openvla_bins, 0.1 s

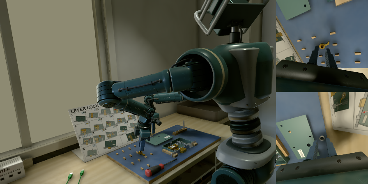R 86 246 1291, 8 98 19, -64 -10 76, 27. L 17 285 1066, -11 92 37, 19 39 -90, 22. Base. Camera 550, -7 -98 -19

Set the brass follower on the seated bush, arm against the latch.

128 128 128 128 128 128 61 127 133 130 127 129 128 51 128 128 128
